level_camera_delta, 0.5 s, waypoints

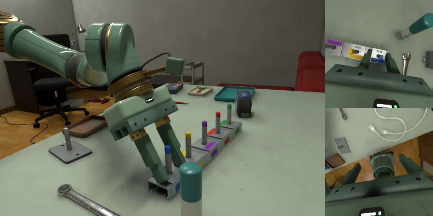R -379 31 332, 0 100 0, -62 0 -79, 110. L 0 204 332, 39 87 -30, -60 0 -80, 39. Camera 241, -2 31 95, 100 6 0

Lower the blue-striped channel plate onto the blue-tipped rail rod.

R500500500 L499502500500500500515
